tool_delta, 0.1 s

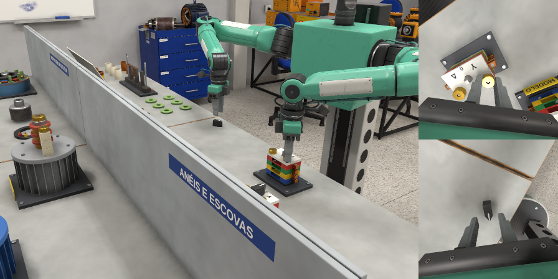R 41 554 1552, 0 100 0, 45 0 89, 38. L 236 513 1045, -1 100 0, -12 0 -99, 22. Base. Camera 622, 0 40 91, 100 -1 0

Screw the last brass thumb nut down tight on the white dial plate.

R500500500 L500500500499501500515 B500500500
